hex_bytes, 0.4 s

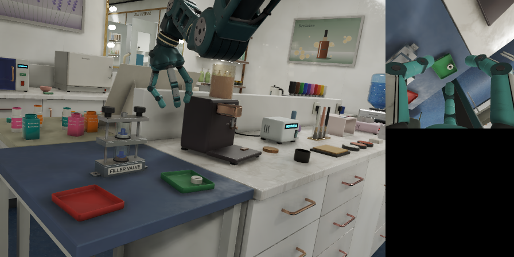R -41 83 873, 30 95 1, 90 -28 -34, 62, tips 0 -40 152, 34 20 152, -34 20 152. Camera 1160, 2 18 98, 99 -11 0

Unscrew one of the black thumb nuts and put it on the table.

6026BB70D98F709B19941800800800800800800800800800
